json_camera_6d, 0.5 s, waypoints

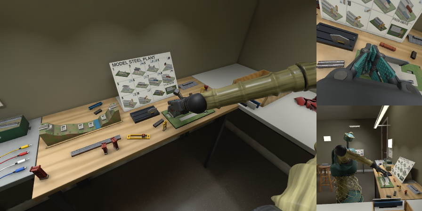R 76 -3 815, -39 3 92, 88 -30 38, 2. Base. Head -22 38. Camera 575, 0 -79 -61
{"arm": {"position": [0.076, -0.003, 0.815], "rotation": [-0.284, -0.954, -0.094, 0.876, -0.298, 0.379], "gripper": 0.002}, "base": [0.000, 0.000, 0.000], "head": [-0.385, 0.657]}

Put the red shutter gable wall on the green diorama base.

{"arm": {"position": [0.076, 0.001, 0.817], "rotation": [-0.283, -0.955, -0.092, 0.877, -0.297, 0.379], "gripper": 0.000}, "base": [0.000, 0.000, 0.000], "head": [-0.384, 0.657]}
